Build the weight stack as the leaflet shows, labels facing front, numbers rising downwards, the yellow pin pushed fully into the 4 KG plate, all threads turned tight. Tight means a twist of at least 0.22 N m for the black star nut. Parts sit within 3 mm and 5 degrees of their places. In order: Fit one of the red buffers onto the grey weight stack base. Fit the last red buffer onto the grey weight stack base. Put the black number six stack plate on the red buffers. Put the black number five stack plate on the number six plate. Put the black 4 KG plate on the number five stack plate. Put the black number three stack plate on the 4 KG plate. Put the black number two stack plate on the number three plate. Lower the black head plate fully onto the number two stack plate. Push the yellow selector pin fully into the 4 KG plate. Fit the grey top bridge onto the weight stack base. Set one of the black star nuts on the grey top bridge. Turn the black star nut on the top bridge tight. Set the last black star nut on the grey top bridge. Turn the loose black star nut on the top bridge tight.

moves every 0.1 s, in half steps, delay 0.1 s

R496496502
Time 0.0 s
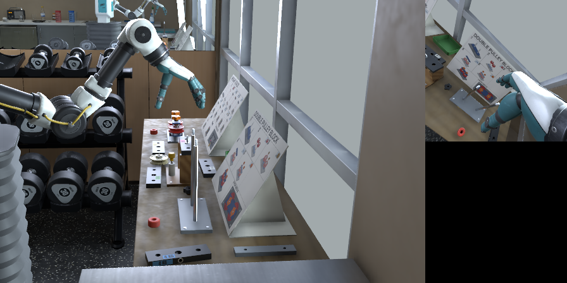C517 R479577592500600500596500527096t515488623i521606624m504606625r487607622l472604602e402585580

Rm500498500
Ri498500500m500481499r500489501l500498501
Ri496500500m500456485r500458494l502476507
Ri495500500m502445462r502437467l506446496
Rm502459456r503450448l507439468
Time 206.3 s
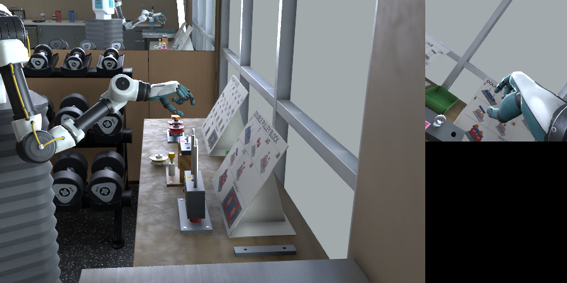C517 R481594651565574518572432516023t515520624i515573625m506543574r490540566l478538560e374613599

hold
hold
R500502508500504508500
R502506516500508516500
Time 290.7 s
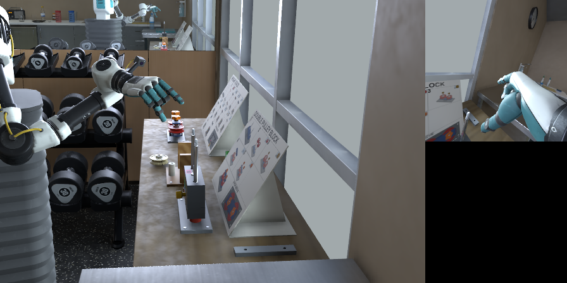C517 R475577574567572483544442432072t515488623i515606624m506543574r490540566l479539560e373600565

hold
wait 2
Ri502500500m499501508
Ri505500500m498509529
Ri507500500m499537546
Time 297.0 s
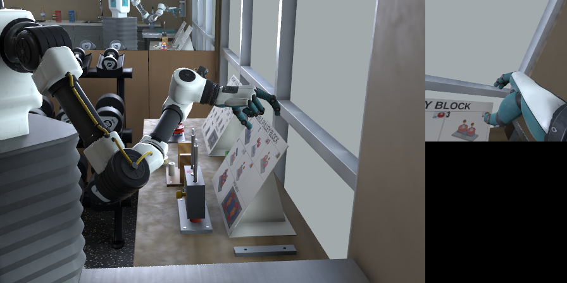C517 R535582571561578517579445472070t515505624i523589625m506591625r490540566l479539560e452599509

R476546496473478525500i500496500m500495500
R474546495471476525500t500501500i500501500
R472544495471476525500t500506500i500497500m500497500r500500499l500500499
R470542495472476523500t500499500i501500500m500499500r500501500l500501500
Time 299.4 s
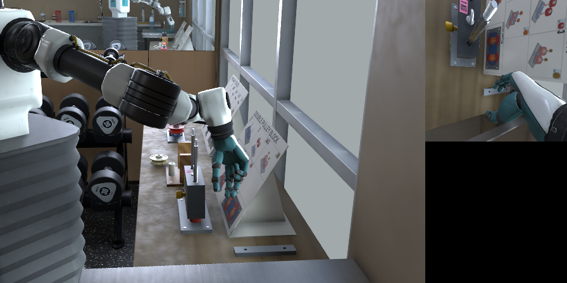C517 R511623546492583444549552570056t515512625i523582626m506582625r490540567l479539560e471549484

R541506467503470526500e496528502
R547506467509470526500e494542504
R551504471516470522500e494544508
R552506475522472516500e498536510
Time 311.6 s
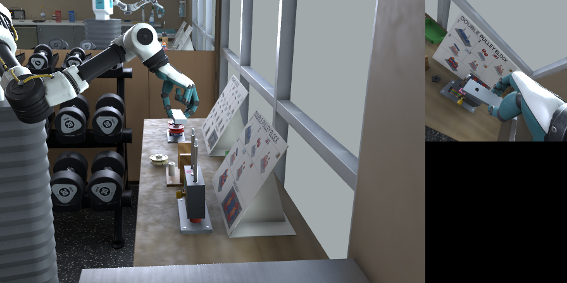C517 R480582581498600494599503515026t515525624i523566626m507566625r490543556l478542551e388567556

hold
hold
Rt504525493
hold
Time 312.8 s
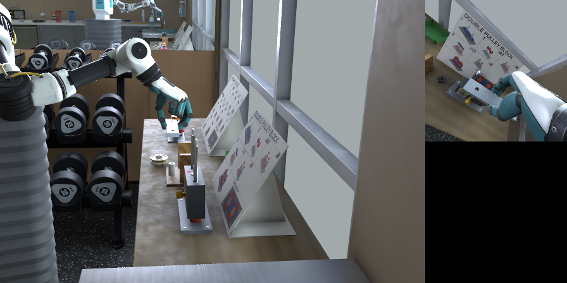C517 R476591586499600499599501512026t516524625i523566626m507566625r490543556l478542551e382564549

R510502504
hold
hold
R498494502
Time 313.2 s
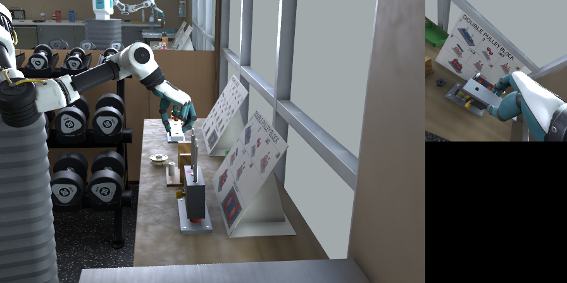C517 R478593586500600501599500512026t516524625i523566626m507566625r490543556l478542551e382568552

hold
hold
R514494506t502525492
R530492513500502500500
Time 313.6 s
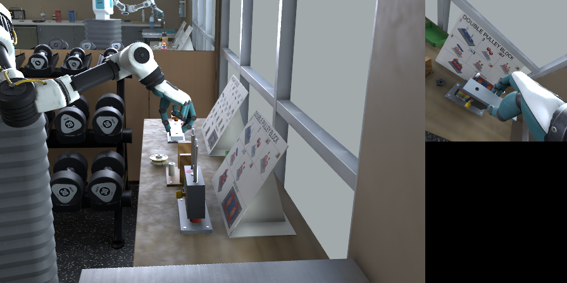C517 R478593586500600500599500512026t516524625i523566626m507566625r490543556l478542551e382568552

R544490521
R548492523
R548492523500500498500
R542496519
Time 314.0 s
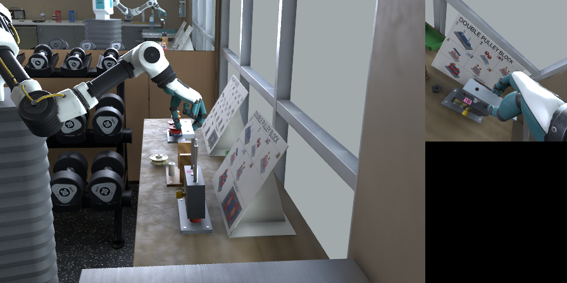C517 R486592589500600501599500511026t515525624i523566626m507566625r490543556l478542551e391579567

R526506513
R512516506
R500514502
hold
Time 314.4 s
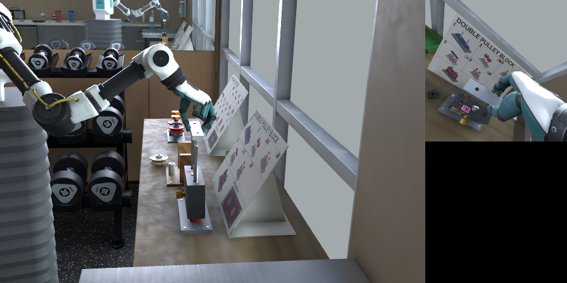C517 R492594592501600501599499511026t515525624i523566626m507566625r490543556l478542551e397582576

hold
hold
hold
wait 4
R496498502
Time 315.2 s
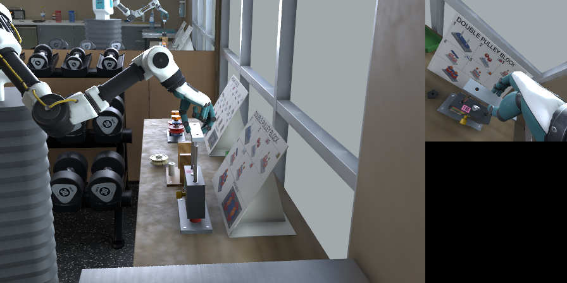C517 R492595592501600501599499511026t515525624i523566626m507566625r490543556l478542551e396583577

R494502502502500500500
R494504502
R496508502
hold
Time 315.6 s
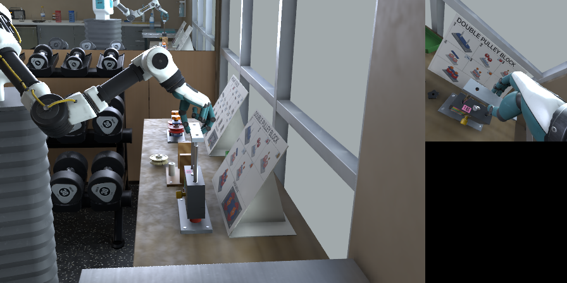C517 R491595592502600502599498511026t515525624i523566626m507566625r490543556l478542551e396583576

hold
R498506500
R498502498
R498502500500498502500
hold
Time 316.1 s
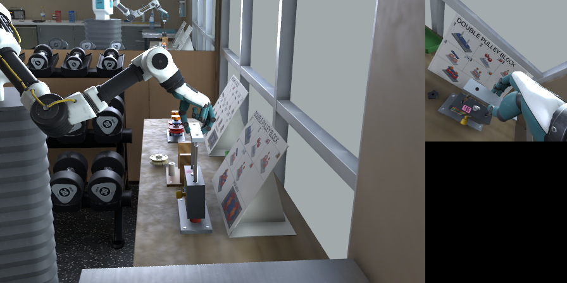C517 R491595592502600502599498511026t515525624i523566626m507566625r490543556l478542551e396583576

R500502504500500502500
hold
R496502506
hold
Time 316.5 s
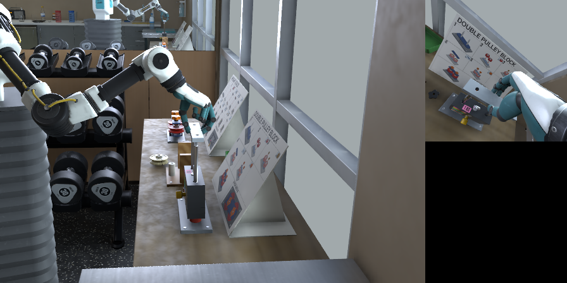C517 R491595592501600502599499511026t515525624i523566626m507566625r490543556l478542551e396583576

R494502504
R494502502
R494502500
R496496498
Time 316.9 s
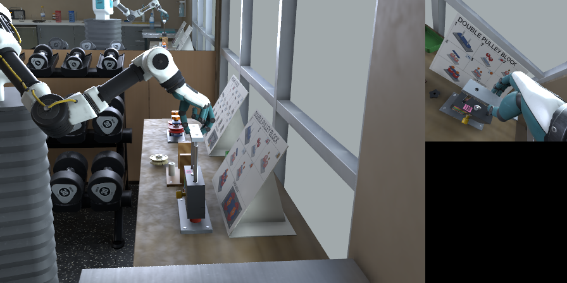C517 R491596592500600502599500511026t515525624i523566626m507566625r490543556l478542551e396583576

R498494496
R500494498
R500496500
R498498504
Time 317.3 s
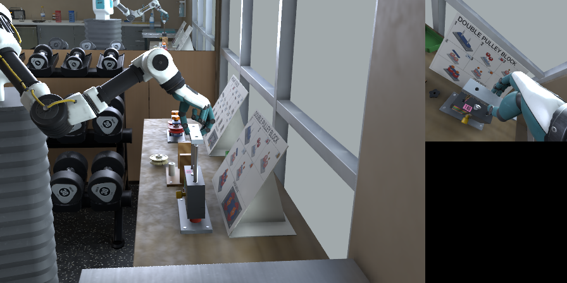C517 R491596592500600502599499511026t516525624i523566626m507566625r490543556l478542551e396583575

Ri499486496m499490497
hold
R498496502
hold
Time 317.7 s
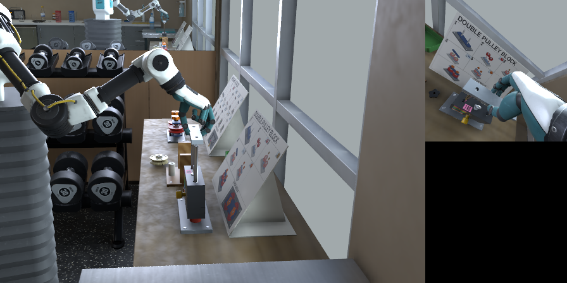C517 R491596592500600502599500511026t516525624i525566626m506566625r490543556l478542551e395583576

hold
R498502502502500500500
R498510502
R498516500502500502500
R498516502t501519495i498489497m499492497
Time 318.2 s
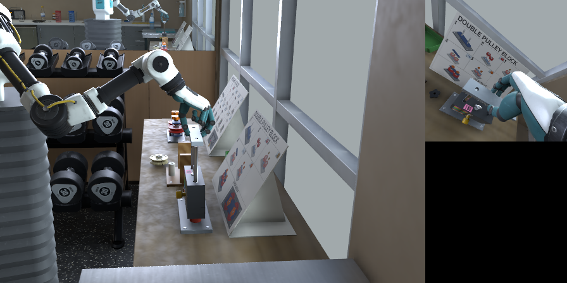C517 R491598592500600503599500511026t516525624i525566626m506566625r490543556l478542551e395583576

R498508502t500506499i499496499m500497499
Rt500499500i500501500m500501500
Rt500497500i500503500m500504500
Rt500496500i500505500m500505500
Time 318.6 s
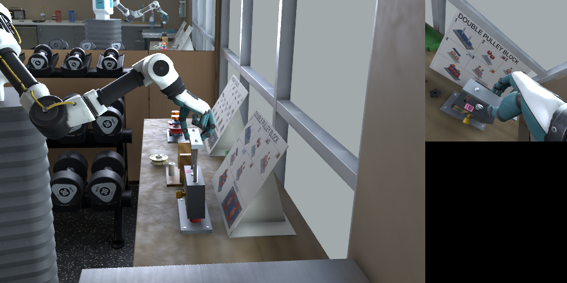C517 R491600592500600503599500511029t515523625i524567626m506567625r490543556l478542551e395584576

Rt500491500i500513500m500511500r500498503l500499502
Rt500494500i500509500m500508500r500498506l501498506
Rt500497500r500500505
Rr500500503l500499502
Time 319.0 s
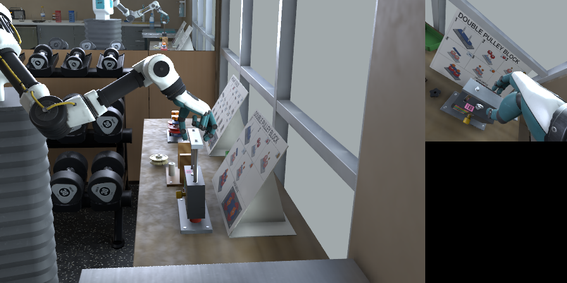C517 R491600592499600504599500511046t515516625i524578626m506577625r490541559l478540554e395584576

Rr500500502l500500502
Ri499499500r500500502
Rr500500502
Rr500500502l500500502
hold
Rr500499501
Rr500499501
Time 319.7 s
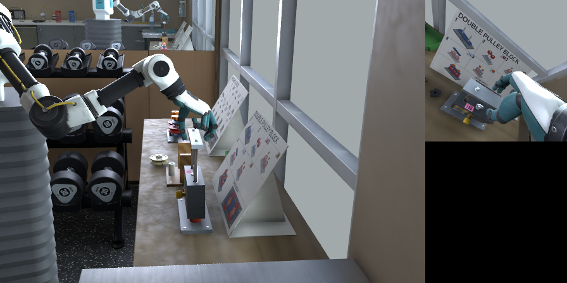C517 R491600592499600504599500511047t515516625i523577626m506578625r490541565l478539560e395584576

R498486502
R498468502
R498444502t500494500i500507500m500507500
R496424502500500498500
R492408504496500494500
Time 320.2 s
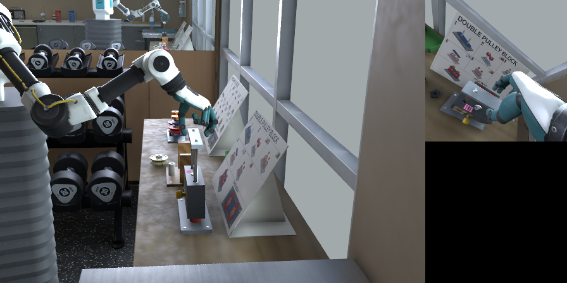C517 R491595592499600503599500511049t515515625i523578626m506579625r490540566l478539560e396583576

R484396510492502488500
R478406522486506480500t500499500
R471432535485508470500
R465468549487506464500
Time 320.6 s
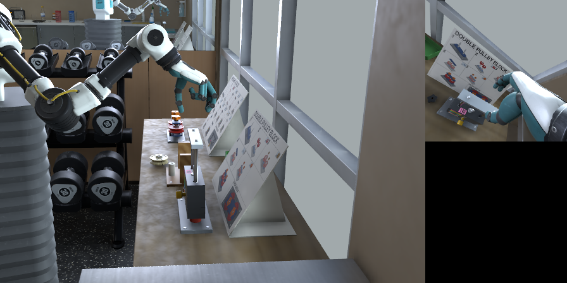C517 R489578593507600499599493510059t515510625i523584626m506584625r490540566l478539560e399579576

R459492559491504460500
R451506565497504460500
R441516567501504460500
R431518565507506460500
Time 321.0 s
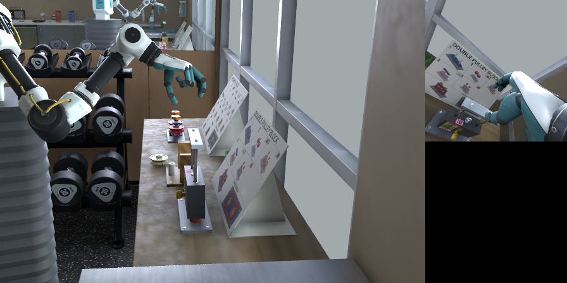C517 R483574603532594492595469507060t515509625i523584626m506584625r490540566l478539560e391589578

R423520559513508462500
R423524545519512468500
R427534531521518472500
R444550519522526482500
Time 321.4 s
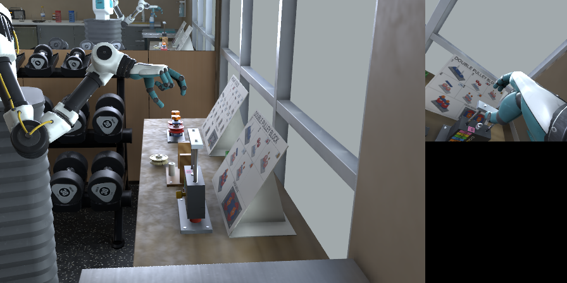C517 R470578614554584496584446499060t515509625i523584626m506584625r490540566l478539560e373604586

R466570513522530494500
R496586516522530508500
R520602520518528518500
R537606529516526524500
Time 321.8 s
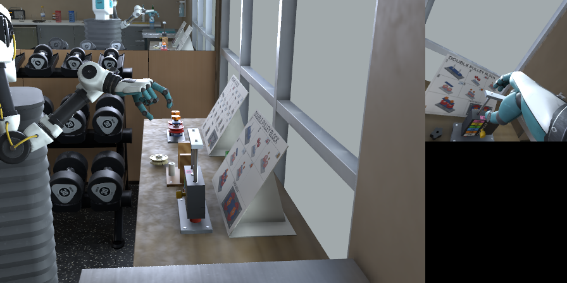C517 R463590616558581498578443475060t515509625i523584626m506584625r490540566l478539560e356614602

R545604535513522528500
R551602539511518530500
R553598543509516532500
R553594543507514534500
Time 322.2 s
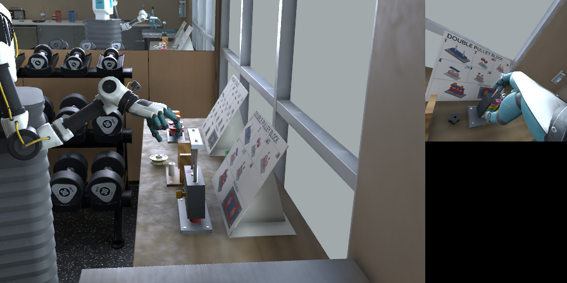C517 R470611622543590498582460458060t515509625i523584626m506584625r490540566l478539560e361615617

R553590545507514538500
R553584539505512538500
R549578535505514538500
R538566523503512534500
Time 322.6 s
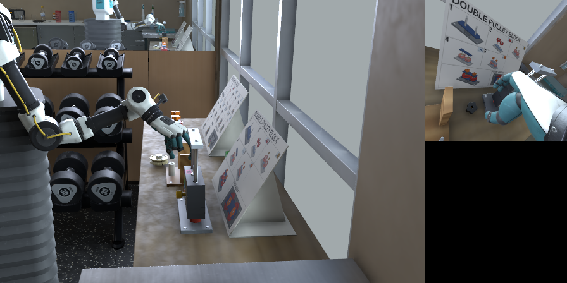C517 R480630630519598500584483449060t515509625i523584626m506584625r490540566l478539560e375609627

R526550511501510526500
R514532502500506516500
hold
R498500502500502502500
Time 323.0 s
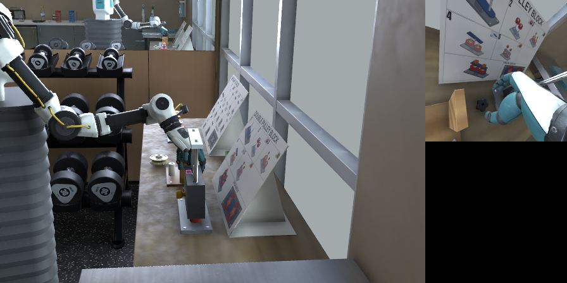C517 R486641633501600500582500443060t515509625i523584626m506584625r490540566l478539560e386603631

hold
hold
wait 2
R498496500
hold
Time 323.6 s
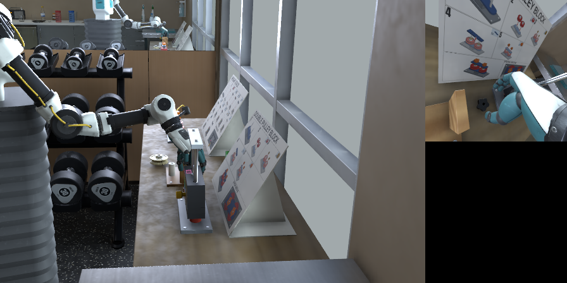C517 R486642633500600500582500443060t515509625i523584626m506584625r490540566l478539560e387602631

hold
hold
hold
R498498500
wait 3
R496520502
R496546502
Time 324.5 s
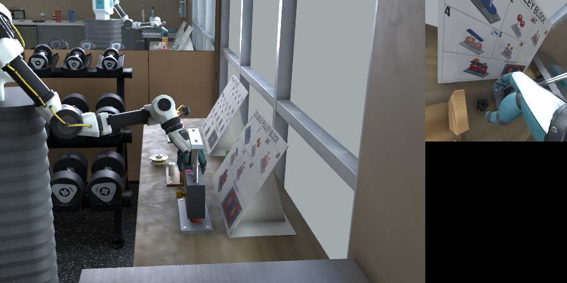C517 R486642633500600500582500443060t515509625i523584626m506584625r490540566l478539560e387602631

R494564502500498500500
R496560502
R496552502
R498540502
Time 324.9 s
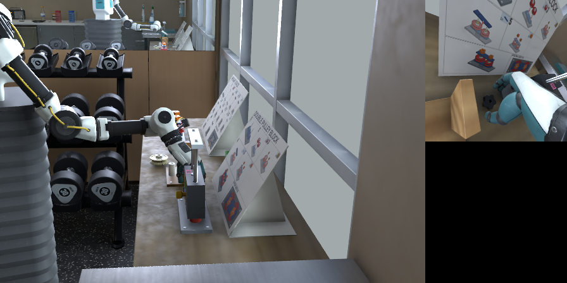C517 R486654633499600500582501443060t515509625i523584626m506584625r490540566l478539560e386603631

R498522502
hold
hold
Rt500504500i500497500m500495500
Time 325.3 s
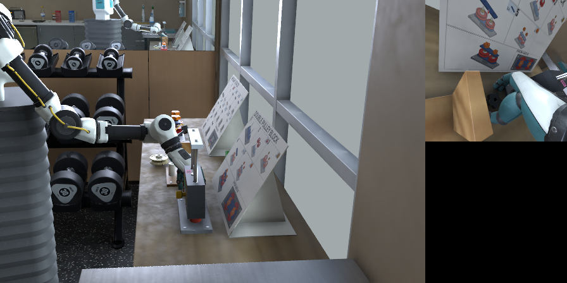C517 R486658633500600500582500443060t515509625i523584626m506584625r490540566l478539560e386603631

hold
Rt500505500i500497500m500495500
Rt500504500i500496500m500495500
Rt500504500i500495500m500495500
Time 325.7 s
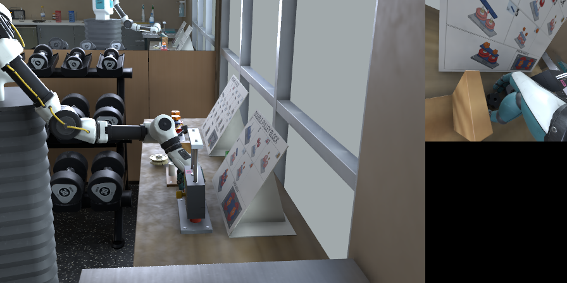C517 R486658633500600500582500443051t515514625i523581626m506579625r490540566l478539560e386603631

Rt500504500i500494500m500495500
Rt500504500i500494500m500495500
Rt500504500i500493500m500495500
R498496500t500505500i500493500m500495500
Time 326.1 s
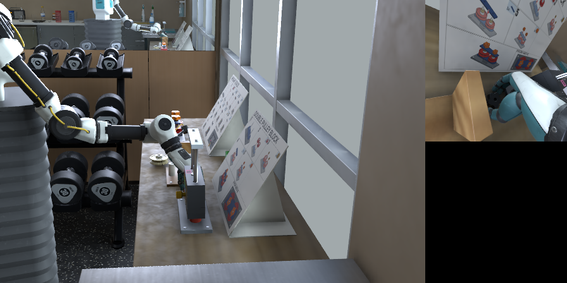C517 R486658633500600500582500443040t515518625i523574626m506573625r490540566l478539560e386603631

Rt500505500i500493500m500495500
Rt500505500i500493500m500495500
Rt500505500i500493500m500495500
Rt500504499i500496499m500498499
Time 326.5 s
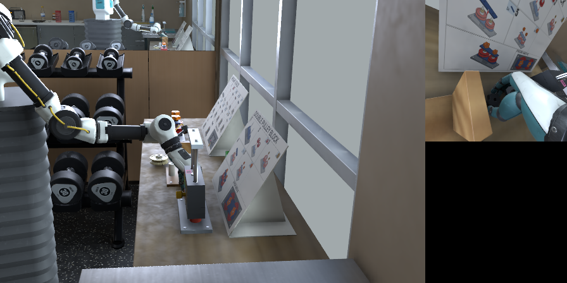C517 R486658633500600500582500443029t515523625i524566626m506567626r490540566l478539560e386603631

Rt501513497i499494498m500496498r500500498l501500498
Rt502521494i499491496m500492496r500500497
Rt502523493i498490496m500491496l501500497
Ri498488496m500489496r500500497
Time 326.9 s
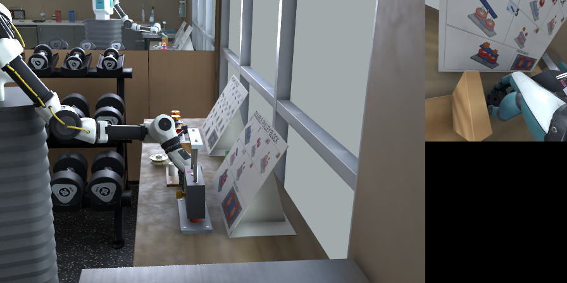C517 R486658633500600500582500443025t515525624i524564625m506566625r490540563l479539558e386603631

Rr500500497l500500498
Rl500500498
Rr500500497l500500498
hold
Rr500501497l500501498
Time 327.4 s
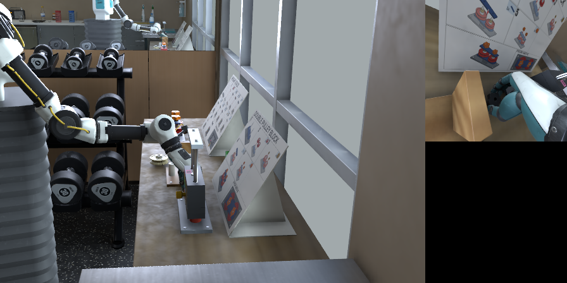C517 R486658633500600500582500443024t515526624i524564625m506566625r490540559l479540554e386603631

R498488502
R498472502
R498454502r499501499l500501498
R496438500
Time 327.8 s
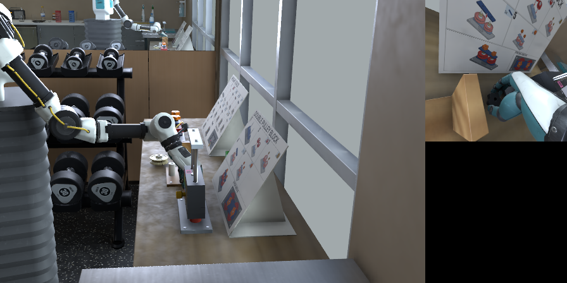C517 R486656633500600500582500443024t515526624i524564625m506566625r490541557l479541553e386603631

R490420504504500500500
R480402506510498502500r500501499
R468392511518494506500
R458388517524488508500
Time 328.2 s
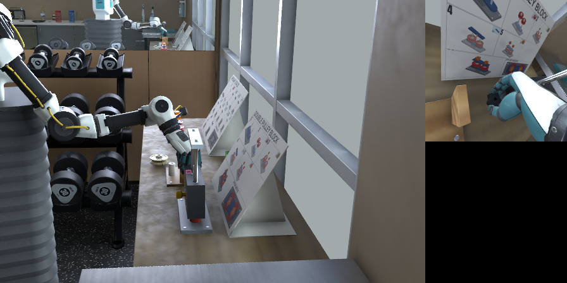C517 R484640634499600504583503444024t515526624i524564625m506566625r490542556l478541551e385603630

R454392521528480509500
R456396523528472507500
R462402521524466504500
R468410517518462502500
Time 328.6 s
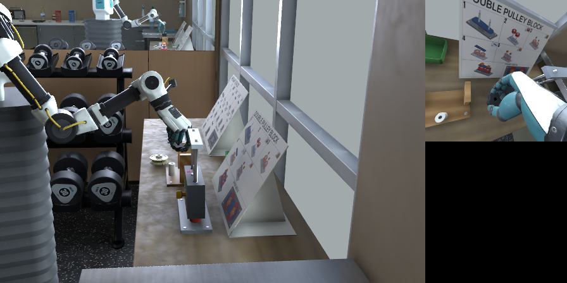C517 R475621639493597521589515458024t515526624i524564625m506566625r490542556l478541551e385604626

R476414512512458500500
R484420508506458498500
R490426502502458496500
R496432496498458496500
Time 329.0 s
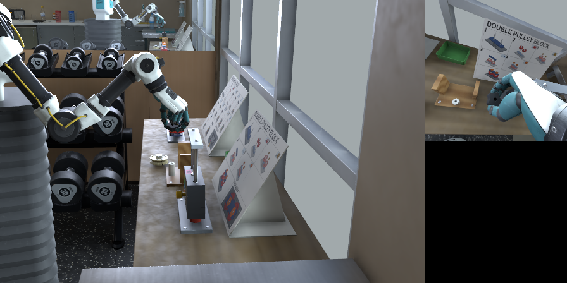C517 R471605641487596525597517484024t515526624i524564625m506566625r490542556l478541551e389602620

R504436488494458494500
R512442484492458494500
R518446478490460494500
R525448472488460494500
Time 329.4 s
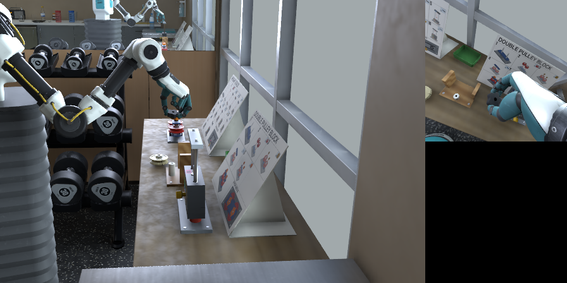C517 R472594638485597517599513511024t515526624i524564625m506566625r490542556l478541551e396597614

R533452463488460492500
R539454455488460492500
R547456441488462492500
R555460429486462492500
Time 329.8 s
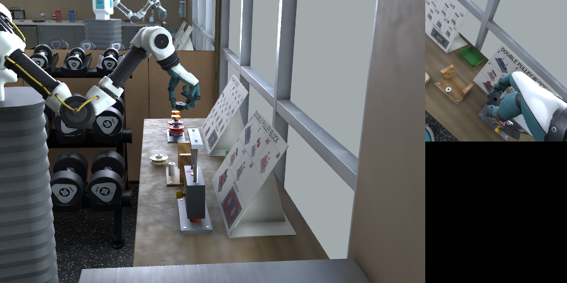C517 R480586630486599505593511536024t515526624i524564625m506566625r490542556l478541551e404589607

R560466417488462492500
R560472407490464494500
R554480399494470494500
R550486393496474494500
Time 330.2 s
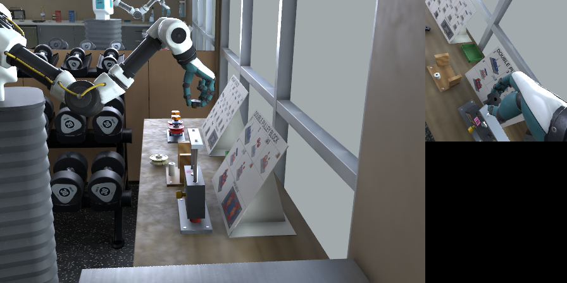C517 R492580613490599495582511557024t515526624i524564625m506566625r490542556l478541551e412576599

R542498389500478492500
R534506385502480492500
R522518384504482492500
R510526388506486492500
